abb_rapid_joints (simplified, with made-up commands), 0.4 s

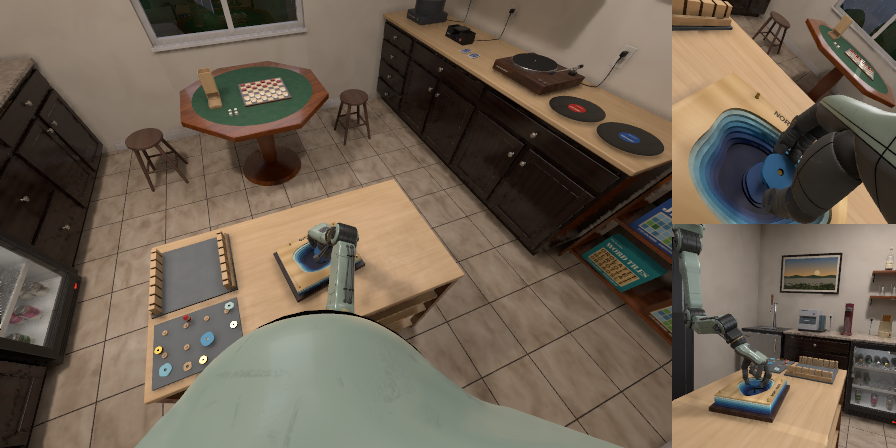R joints 12 11 86 24 -69 -43, 624 -25 79, -1 0 -100, 89 46 0, 41, tips 19 24 149, 31 84 150, 8 85 150, -13 52 68. Torso joints 783. Base. Camera 102 -11 954, 59 -9 -80, -15 -99 0
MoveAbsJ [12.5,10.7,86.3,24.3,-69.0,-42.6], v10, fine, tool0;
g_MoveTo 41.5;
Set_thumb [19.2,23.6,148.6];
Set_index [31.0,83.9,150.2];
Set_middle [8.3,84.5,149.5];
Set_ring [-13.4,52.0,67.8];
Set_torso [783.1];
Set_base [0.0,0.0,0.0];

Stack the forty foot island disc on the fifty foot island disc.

MoveAbsJ [12.4,10.7,84.1,24.6,-67.0,-43.5], v40, fine, tool0;
g_MoveTo 26.6;
Set_thumb [20.4,39.7,145.7];
Set_index [29.8,74.4,148.2];
Set_middle [8.1,78.0,147.7];
Set_ring [-13.4,52.1,67.9];
